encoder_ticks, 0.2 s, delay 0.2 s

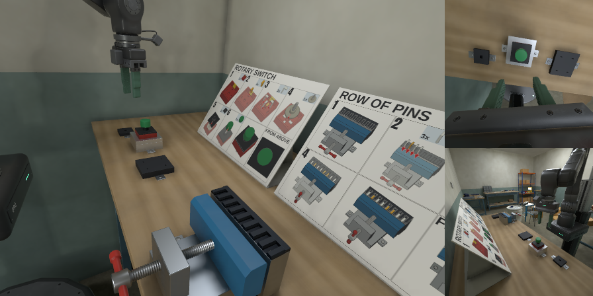R joints -27 22 97 0 62 7, 453 123 183, 0 0 -100, 33 -94 0, 50. Torso joints 484. Camera 372 -630 351, 43 80 -42, 90 -44 8
1746,2295,3148,2047,2749,2132,50,484

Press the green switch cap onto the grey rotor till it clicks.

done
